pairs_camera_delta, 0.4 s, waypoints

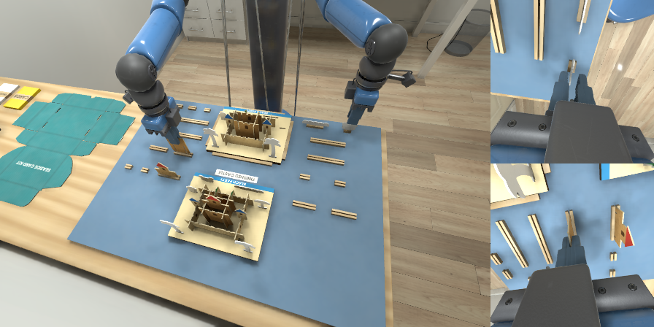R -206 -72 664, 10 53 84, -26 83 -49, 1. L 318 -135 668, 9 52 85, 27 -83 48, 15. Base. Camera 1421, -9 -52 -85

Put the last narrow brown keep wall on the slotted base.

R: position x=+33 y=-69 z=-40 rotation rx=-2.6 ry=-13.3 rz=-21.0 grip=-1 | L: position x=+0 y=+0 z=+0 rotation rx=-0.1 ry=-0.1 rz=+0.0 | base forward=+0 left=+0 turn_left=+0.0
